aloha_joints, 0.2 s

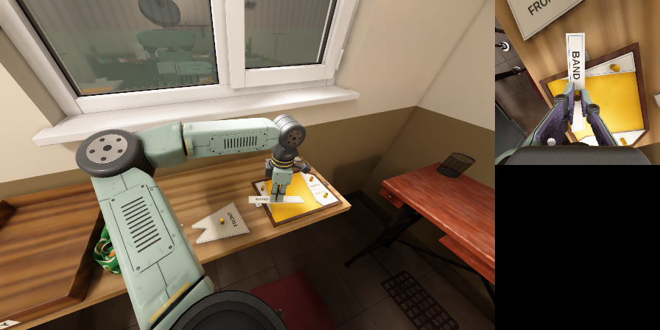R joints -32 110 82 120 69 87 17, 572 -210 69, 0 0 -100, 96 -28 0, 10. Torso joints 578. Base. Head -14 40. Camera 238 -21 518, 74 -19 -64, -25 -97 0
[-0.558, 1.913, 1.433, 2.091, 1.208, 1.518, 0.304, 0.08, 0.578, 0.000, 0.000, 0.000, -0.251, 0.700]

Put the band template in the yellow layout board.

[-0.473, 1.892, 1.419, 2.087, 1.219, 1.537, 0.053, 0.00, 0.578, 0.000, 0.000, 0.000, -0.251, 0.700]
